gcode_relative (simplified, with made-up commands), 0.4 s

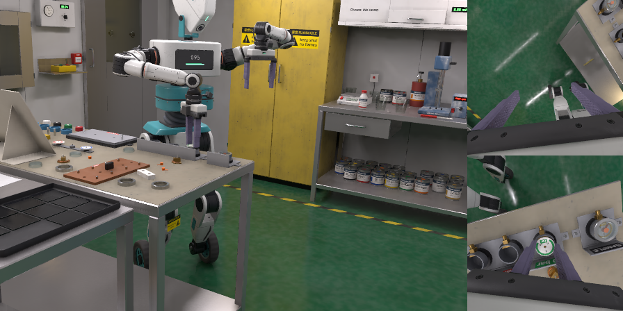R 514 -183 58, 1 1 -100, 99 11 1, 44. L 382 219 272, 0 0 -100, 0 -100 0, 128. Base. Camera 2217 -1032 512, -82 51 -25, 51 86 5

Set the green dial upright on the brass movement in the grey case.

T1 G91 G1 X0.3 Y0.3 Z-10.0 A-0.4 B0.2 C0.0 S37.9
